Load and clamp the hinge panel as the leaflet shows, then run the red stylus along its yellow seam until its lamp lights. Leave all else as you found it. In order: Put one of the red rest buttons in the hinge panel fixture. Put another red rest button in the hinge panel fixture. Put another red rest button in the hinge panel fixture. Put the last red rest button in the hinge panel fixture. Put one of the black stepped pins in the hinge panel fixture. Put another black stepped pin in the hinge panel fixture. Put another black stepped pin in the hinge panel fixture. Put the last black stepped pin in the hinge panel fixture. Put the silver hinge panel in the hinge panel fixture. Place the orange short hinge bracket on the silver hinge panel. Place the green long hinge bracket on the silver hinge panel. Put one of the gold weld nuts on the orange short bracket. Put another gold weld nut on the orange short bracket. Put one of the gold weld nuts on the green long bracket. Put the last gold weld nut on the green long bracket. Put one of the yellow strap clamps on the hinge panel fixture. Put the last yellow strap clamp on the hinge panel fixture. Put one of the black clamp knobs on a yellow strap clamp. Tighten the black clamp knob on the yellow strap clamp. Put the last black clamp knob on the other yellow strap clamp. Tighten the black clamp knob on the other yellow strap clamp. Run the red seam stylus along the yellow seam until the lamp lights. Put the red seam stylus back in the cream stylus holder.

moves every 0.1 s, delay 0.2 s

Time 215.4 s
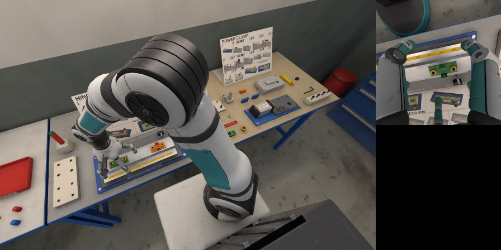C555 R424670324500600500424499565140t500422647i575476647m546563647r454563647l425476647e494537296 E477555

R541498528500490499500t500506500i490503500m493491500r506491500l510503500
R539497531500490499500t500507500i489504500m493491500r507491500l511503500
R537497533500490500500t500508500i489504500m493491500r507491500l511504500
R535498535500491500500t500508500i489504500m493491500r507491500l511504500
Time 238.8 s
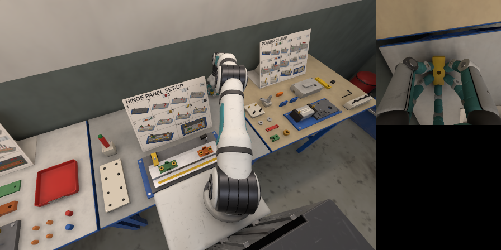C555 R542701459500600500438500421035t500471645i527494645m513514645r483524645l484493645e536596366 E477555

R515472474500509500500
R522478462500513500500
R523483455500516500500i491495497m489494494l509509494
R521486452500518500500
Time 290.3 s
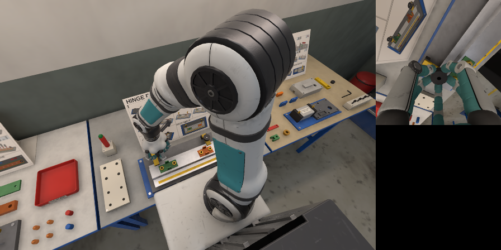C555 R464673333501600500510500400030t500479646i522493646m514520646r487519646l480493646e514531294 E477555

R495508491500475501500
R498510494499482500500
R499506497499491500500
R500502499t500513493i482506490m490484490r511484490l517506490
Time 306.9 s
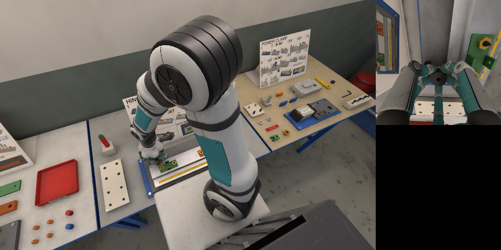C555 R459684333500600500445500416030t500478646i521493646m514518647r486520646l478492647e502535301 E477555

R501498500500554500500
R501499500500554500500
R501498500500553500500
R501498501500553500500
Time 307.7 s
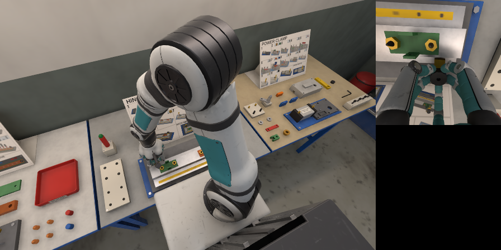C555 R459685333500600500417500556030t500478646i521493646m514518647r487520646l479492647e502535301 E477555

R501498501500553500500
R502498501500554500500
R502498501500554500500
R502498501500553500500
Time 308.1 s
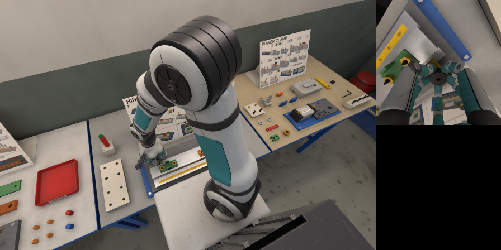C555 R459685333500600500481500598030t500478646i521493646m514518647r486519646l479492647e502535301 E477555

R502498501500553500500
R502498501500553500500
R502498500500553500500
R502498500501554499500
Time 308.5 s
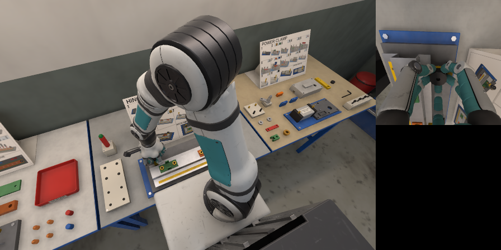C555 R459685333500600499557501582030t500478647i521493646m513518647r486519646l478492647e503535301 E477555

R502498500501554499500
R502498500500553500500t500511494i486506492m488487491r508486492l517506491
R502498500500553500500t500503499i496502498m497496498r503496498l505502498
R502498500500550500500t500499500i501500500m501500500r500501500l500499500
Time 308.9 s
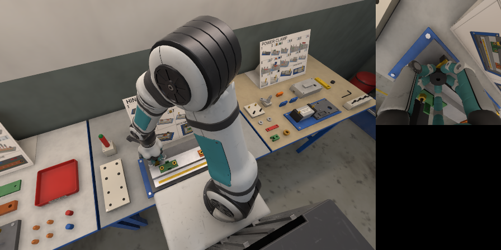C555 R459685333500600500598500518030t500478646i521493646m513518647r486519646l478492647e502535301 E477555

R502498499501532500500i501500500
Rt500499500m500501500r500500499l500500499
Ri501500499r499500499l500500499
Rt500498499i503499499m501503499r498502499l498499499
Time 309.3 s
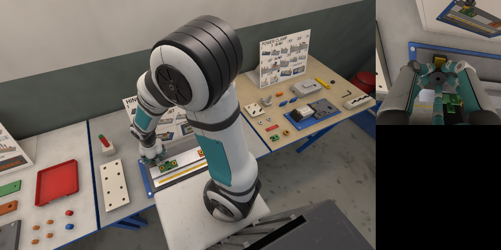C555 R459684333500600500592500461034t500475647i523492646m515519647r485521647l476491648e503535301 E477555

Rt500497499i504499499r497503500l497499499
Ri502499500r498502500l497499500
R501499500500497500500i501500501r500500501l498500500
R501499500500478500500m501501500l499501500
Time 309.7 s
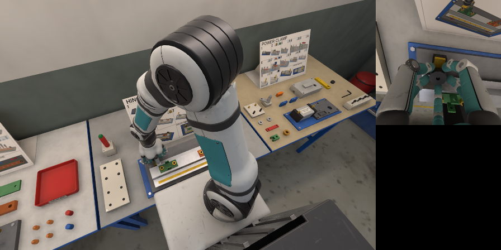C555 R459684333500600500592500461039t500473646i525491645m516522646r483523646l474490647e503535301 E477555

R501499500499458500500l500501500
R501500500499449500500
R501500500500447501500
R502499499500446501500i501500500
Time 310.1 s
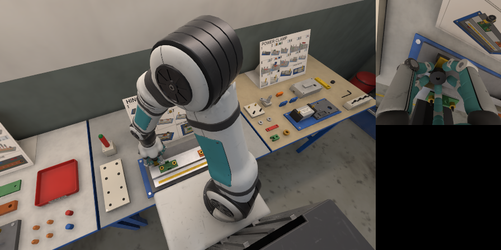C555 R459684333500600500600500501040t500472646i526491646m516523646r483522647l473491647e502535301 E477555

R502499499500447500500
R501499500500447500500
R501499500500447500500
R501499500500447500500
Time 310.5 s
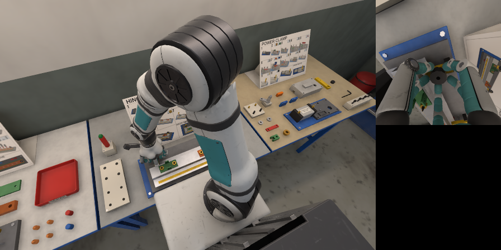C555 R459684333500600500570500572040t500472646i527491646m517523646r483522647l473491647e502535301 E477555

R501499500500447500500
R501499500499446500500
R501499499499446500500
R501500499500447500500
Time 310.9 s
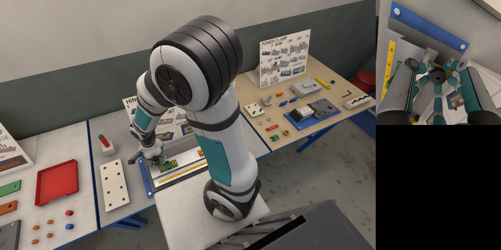C555 R459684333500600500498500600040t500472646i527491646m517523646r483522647l473491647e502535301 E477555

R501500500500447500500
R502499500500447500500
R502499500500447501500
R501499499500447501500
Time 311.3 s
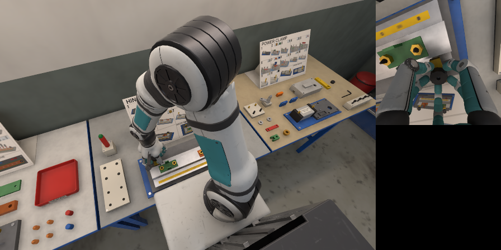C555 R459684333501600500427501569040t500472646i527491646m517523646r483522647l473491647e502535301 E477555

R501499500500447500500
R501499500500446500500
R501499500500446500500
R501499499500447500500
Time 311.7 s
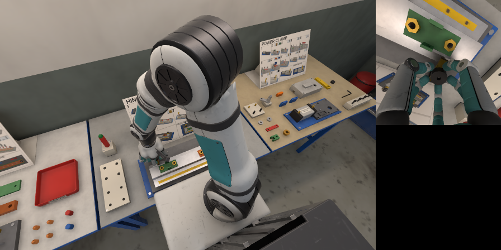C555 R459684333500600500400500497040t500472646i527491646m517523646r483522647l473491647e502535301 E477555

R501499499500447500500
R501499500500447500500
R501499500500447500500
R501500500500447500500
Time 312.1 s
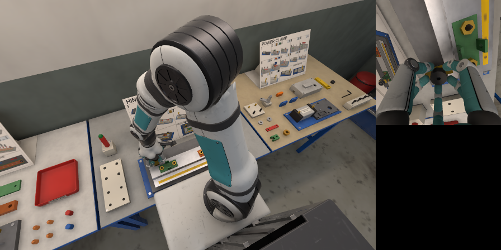C555 R459684333500600500432500427040t500472646i527491646m517523646r483522647l473491647e502535301 E477555

R502500499500446500500
R502499500500446500500r501499500l501501500
R501499500500447501500t500503500i496501500m498497500r503496500l504502500
R501499500500448501500t500504500r504496500l505502500
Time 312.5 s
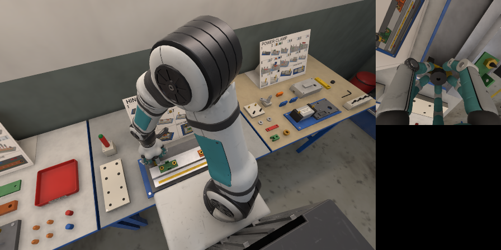C555 R459684333500600500505500400040t500472646i527491646m517523646r483522647l473491647e502535301 E477555

R501499499500474500500t500504500i496501500m497497500r504496500l505502500
R501499500500516500500t500504500i495501500m497496500r501500499l501500500
R502499500500544500500t500499500i498501500m500500501
R502499500500553500500t500505497i492503496m495493496r506490495l510503495
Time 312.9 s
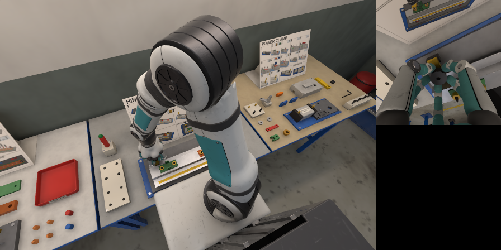C555 R459684333500600500552500414034t500475647i524492647m515520647r486520648l477492647e503535301 E477555

R501500500500554500500t500511494i485506491m490487491r511482490l519505490
R501500500500554500500t500516492i479507487m486482487r515478486l524507486
R501499500500553500500t500514493
R501498500500553500500
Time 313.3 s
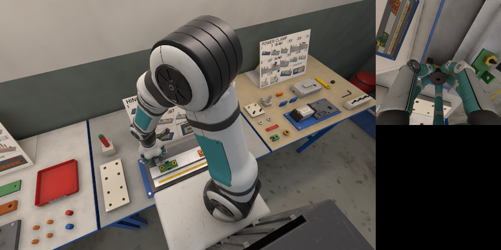C555 R459684333500600500478500403030t500477645i521493646m514518646r487520647l478493646e502535301 E477555

R501498500500554500500
R501498500501554500500
R501498501500553500500
R501498501500553500500
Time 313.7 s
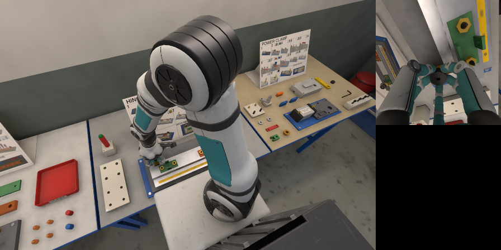C555 R459685333500600500415500448030t500478645i521492646m514518646r488520646l478493646e503535301 E477555

R501498501500554500500
R501498501500553500500i480508488m486485489r512478487l522507488
R501498501500553500500
R501498501500554500500
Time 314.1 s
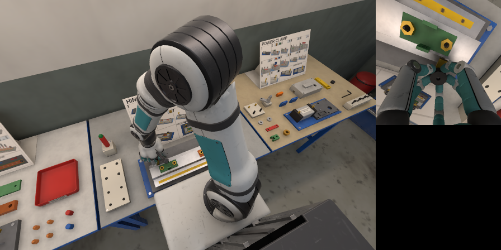C555 R459685333500600500403500524030t500478645i521492646m515518646r488520646l478493646e502535301 E477555

R501498501500554500500
R502498501500553500500
R502498500500553500500
R502498500500553500500
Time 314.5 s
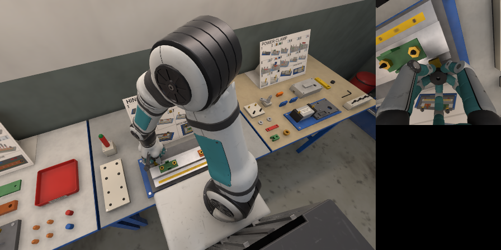C555 R459685333500600500448500586030t500477646i521492646m515518646r488520647l478493646e502535301 E477555

R502498501500554500500
R502498500500554500500
R502498500500553500500
R502498500500553500500m486486489r511478486l522508487
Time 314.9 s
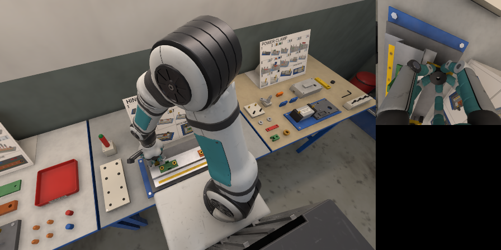C555 R459685333500600500525500597030t500477646i521492646m514517646r488519647l478492647e503535301 E477555

R502498500500553500500
R502498500500553500500
R502498500501554500500
R502498500501554500500t500509496i488505494m492491495r508486493l514505493
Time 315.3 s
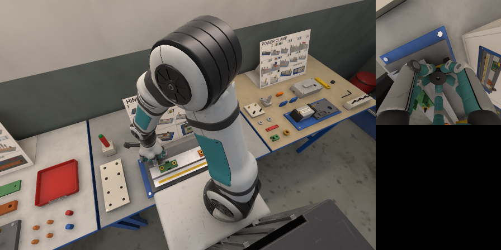C555 R459685333500600499586500551030t500477646i521492646m514518646r487519647l478492647e502535301 E477555

R502498500500553500500t500502499i498501499m499498499r502498499l503501499
R501498500500547500500t500499500i501500500m501500500r500501500l499500500
R501498500500527500500m500501500
R501499500500509500500t500499499m500501499r500500499l500500499
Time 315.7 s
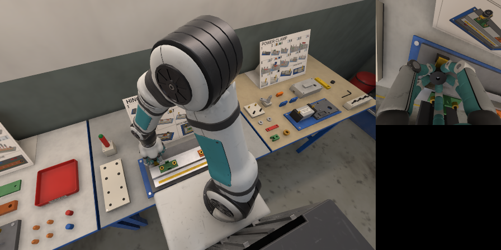C555 R459685333500600500597500475032t500476646i522492646m515518646r487520647l477492647e503535301 E477555

Ri501500499m500501499r499500499l500499499
Rt500498499i502500499m501502499l499499499
R501499499501493500500t500499500r499500500
R501499499500473500500i501500500m500501500
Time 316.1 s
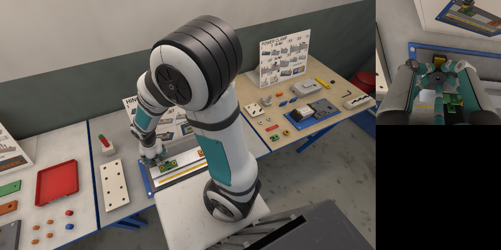C555 R459684333500600500592500461035t500475645i523491646m516519646r486522647l475492647e502535301 E477555

R501499500500455500500t500501501
R502499500500448500500t500500501i501500501m500501501r498501500l499500501
R502499499500447500500t500499501i502500501
R501499499500447500500l499500500
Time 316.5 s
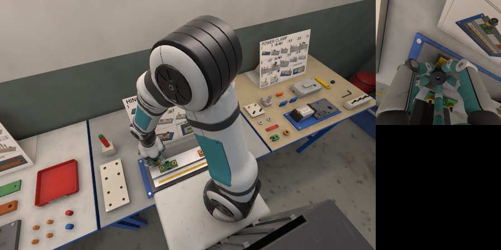C555 R459684333500600500600500505037t500474646i524491645m516521645r485522647l475491646e502535301 E477555

R501499500499447500500
R501499500499447500500t500499500m500501500
R501499500500447501500
R501499500500447501500
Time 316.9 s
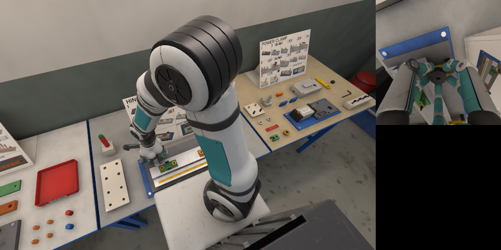C555 R459684333500600500567500574039t500473646i526491646m516522646r484523647l474491646e502535301 E477555

R502499500500447500500
R501500500500446500500
R501500499500446500500
R501499499500447500500
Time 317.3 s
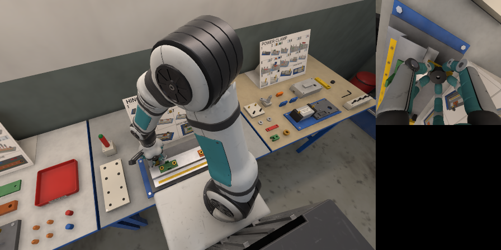C555 R459684333500600500494500600040t500472646i526491646m516522646r484523647l474491646e503535301 E477555

R501499500500447500500
R501499500500447500500
R501499500500447500500
R502499499500447500500
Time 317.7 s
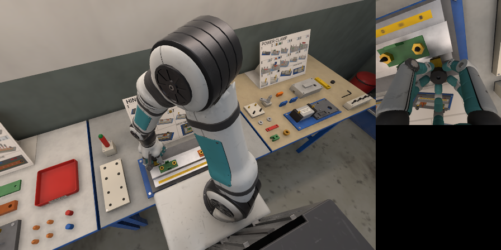C555 R459684333500600500425500566040t500472646i526491646m516523646r484523647l474491646e502535301 E477555

R502499499500446500500
R501499500500446500500
R501499500500447500500
R501499500500447500500
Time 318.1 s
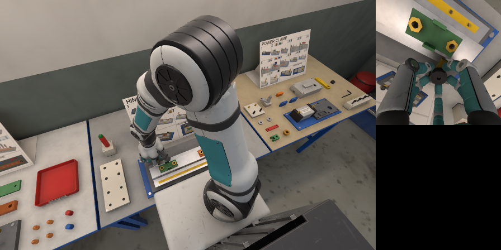C555 R459684333500600500400500492040t500472646i526491646m516523646r484523647l474491646e503535301 E477555

R501499500500447500500
R501499500500447500500
R501500499500447500500
R501500499500447500500
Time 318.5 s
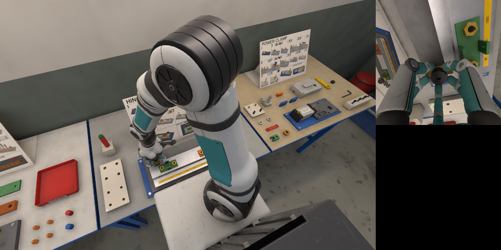C555 R459684333500600500435500424040t500472646i526491646m516523646r484523647l474491646e503535301 E477555

R502499500500446500500
R502499500500446500500t500501500i499500500r501498499l501500500
R501499500500447500500t500504500i496501500m498497500r503495499l504502500
R501499499500450500500t500505500r503496500
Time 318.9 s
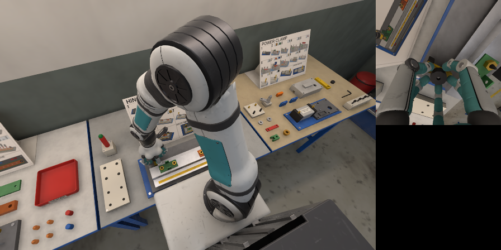C555 R459684333500600500509500400040t500472646i526491646m516523646r484523647l474491646e502535301 E477555

R501499500500482500500t500505500i496502500m498497500r503496500l504502500
R502499500500522500500t500502500i496502500m497496500r500501500l501500500
R502500500500546501500i499500500m500499500r501498499l502500499
R501500500500552501500t500507497i491503496m494493496r507490495l511502495
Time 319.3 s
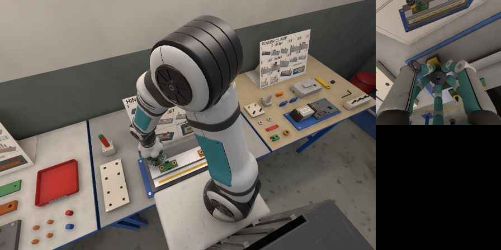C555 R459684333500600500549500413033t500476647i523492647m515520647r485521647l476493647e503535301 E477555

R501499499500552500500t500513494i484506491m489487491r512482490l519505490
R501499500500551500500t500516491i479508487m486483487r514478486l523507487
R501499500500552500500r513479487
R501498500500554500500
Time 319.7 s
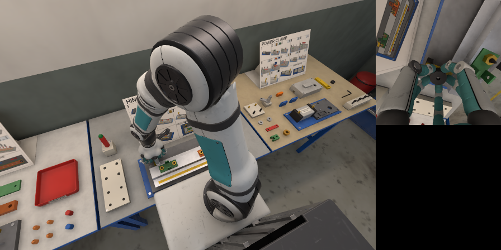C555 R459684333500600500477500403030t500478647i521493646m514518646r487520647l478493646e503535301 E477555

R501498500500554500500m486484489r512479487
R501498500500554500500
R501498500500554500500
R501498501500555500500
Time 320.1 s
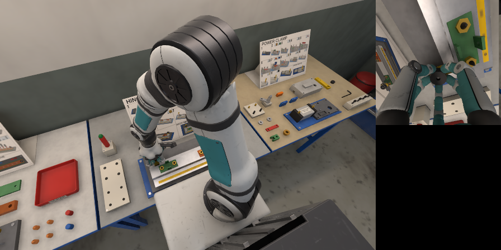C555 R459685333500600500415500448030t500478646i521493646m514518646r487520647l478493646e502535301 E477555

R501498501500555500500
R501498501500554500500
R501498501500554500500
R501498501500554500500
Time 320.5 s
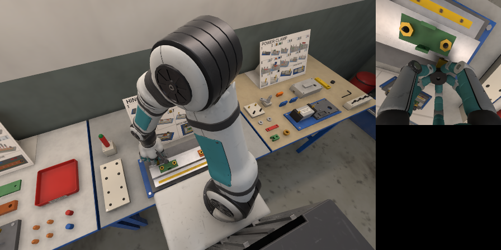C555 R459685333500600500403500526030t500478646i521493646m514518646r487520646l478493646e503535301 E477555

R501498501500554500500m485484488r511478487l521507488
R501498501500554500500
R502498501500555500500
R502498501500555500500
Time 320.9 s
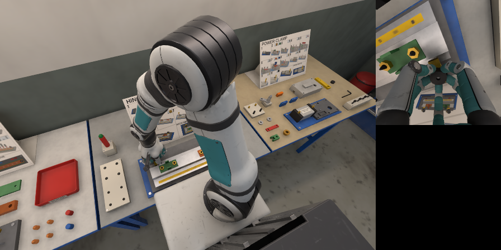C555 R459685333500600500451500587030t500478646i521493646m514518646r487520646l478493646e502535301 E477555

R502498501500554500500
R502498501500554500500
R502498500500555500500i481510488m484486489r509478487
R502498500500555500500
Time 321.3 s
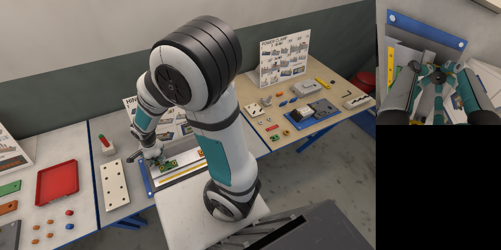C555 R459685333500600500528500596030t500477646i521491646m515517646r487520646l478493646e502535301 E477555

R502498501500555500500i481512488m482488489l521504489
R502498501500555500500i482513488r506476487l522502489
R502498500500544500500i483516488m479490489l523499489
R502498500500523500500i486519489m477493489r503473487l525494488
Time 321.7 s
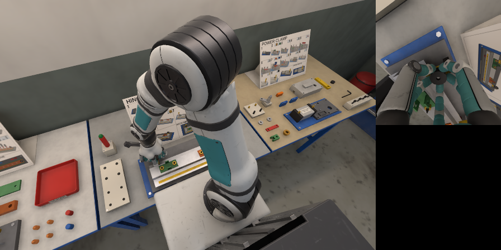C555 R459685333500600500588500547030t500478646i518488645m518514645r490521646l477498646e503535301 E477555

Ri487521489m476494489r501473487l526491487
Ri488522489m475495489r500472487l526489488
Ri488524489l526488487
R502497499t500508496i494512495m487497495r501485494l514496494
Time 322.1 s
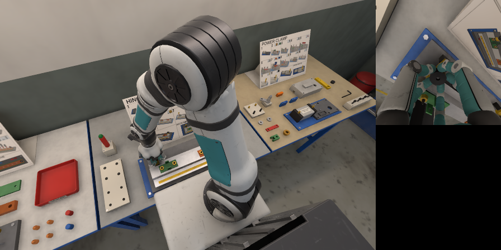C555 R459685333500600499598500520029t500478646i517487645m518513645r491522646l476499646e502535301 E477555

R502497499t500501500i499500500m502498500r501500500l500501500
Rt500500499i500500499r501501500l500501500
R502497500t500500499i500501500m502498500r500501500l499500500
Rt500500499i500501499m501499499
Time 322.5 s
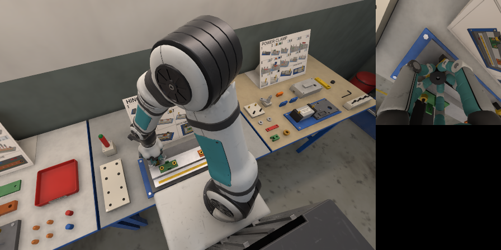C555 R459684333500600500598500520032t500476647i518485646m517516646r491522647l475499646e503535301 E477555

Ri501501499m501500499r499501499l499499499
Rt500496499i505500499m503504499r496504499l496498499
Rt500495500i508502500m501506500r494502500l496495500
Rt500495501i508504501m499507501r494501501l498494501
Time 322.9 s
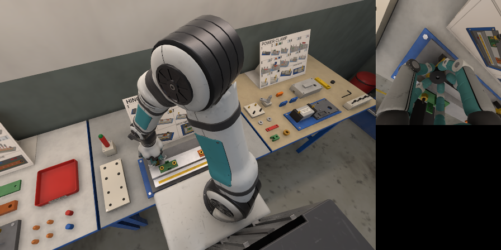C555 R459684333500600500598500519034t500475646i520485645m519515645r490524646l474499646e503535301 E477555

R500494499t500498501r496499501l500495501
R499486500i502503501m498504501r497499500l500497500
R493477502l500498500
R482470505r499500500
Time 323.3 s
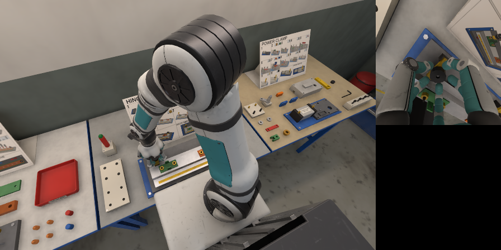C555 R459682333500600500598500519043t500470647i528489646m519522646r484525647l471492647e503535300 E477555

R469469509i500501500l500499500
R459474512
R454478514500499500500
R453480514
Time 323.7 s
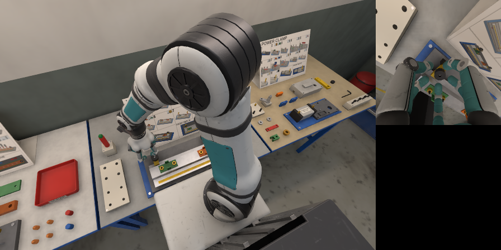C555 R449671336500600500598500519044t500470647i528490646m518524646r483524646l471491647e507533297 E477555

R453480514
R454480513
R454480513
R453480513
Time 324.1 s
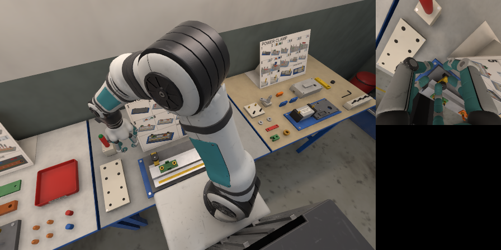C555 R428662342500600500598500519044t500470647i528491646m518524646r482524646l471491647e499536300 E477555

R453484513500499500500
R453490514
R459496512
R471501508
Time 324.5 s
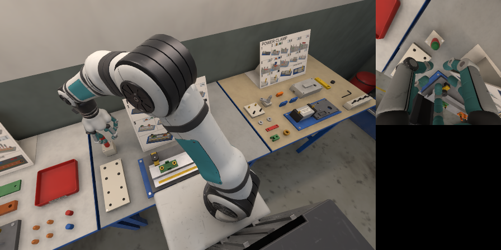C555 R408655347501600500598499520044t500470647i528491646m518524646r482524646l471491647e488542304 E477555

R485502504
R495500502
hold
hold
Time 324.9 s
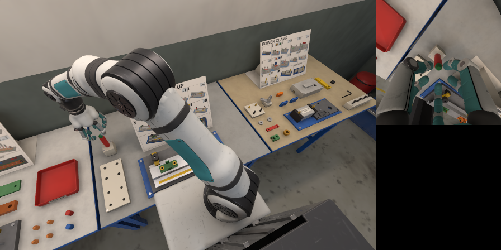C555 R397656351501600500598499520044t500470647i528491646m518524646r482524646l471491647e479550307 E477555

hold
R502506500499500500500
R502513500497500500500
R502523500496500499500
